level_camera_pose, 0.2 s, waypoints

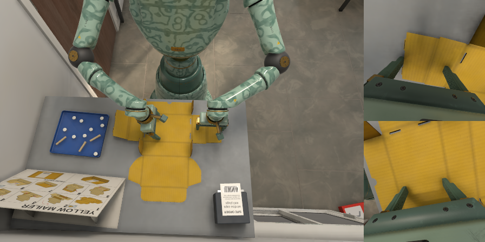R -112 1012 378, 31 95 -1, -4 0 -100, 88. L 118 1015 377, -3 100 1, -100 -3 3, 101. Base. Camera 1029, -1 93 37, 100 1 0
R472753344531595499496500400088 L530754344497600501400497503101 B500500500

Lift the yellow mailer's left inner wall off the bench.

R472757345531595499496500400088 L528753344495600501400495503099
